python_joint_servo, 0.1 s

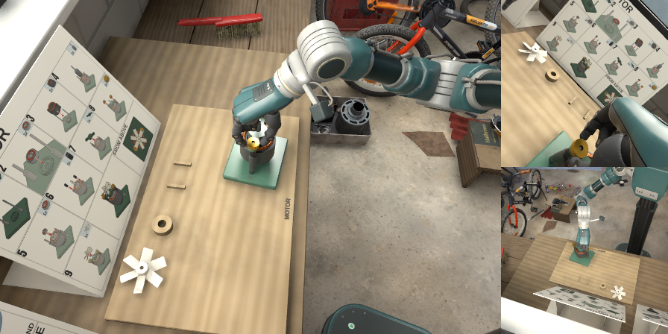R joints 27 42 -24 117 47 -81 12, 514 -154 138, 0 0 -100, 89 46 0, 14, tips 16 27 124, 15 67 126, 6 45 69, -10 41 62, -22 41 57. Torso joints 766. Camera 365 280 721, 19 -53 -83, -93 -37 3
arm.servo_j([0.475, 0.730, -0.412, 2.047, 0.825, -1.422, 0.205])
arm.gripper.move(0.014)
arm.move_thumb(0.016, 0.027, 0.124)
arm.move_index(0.015, 0.067, 0.126)
arm.move_middle(0.006, 0.045, 0.069)
arm.move_ring(-0.010, 0.041, 0.062)
arm.move_little(-0.022, 0.041, 0.057)
torso.move(0.766)

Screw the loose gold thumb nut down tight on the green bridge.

arm.gripper.move(0.016)
arm.move_thumb(0.006, 0.027, 0.124)
arm.move_index(0.024, 0.067, 0.126)
arm.move_middle(0.006, 0.045, 0.068)
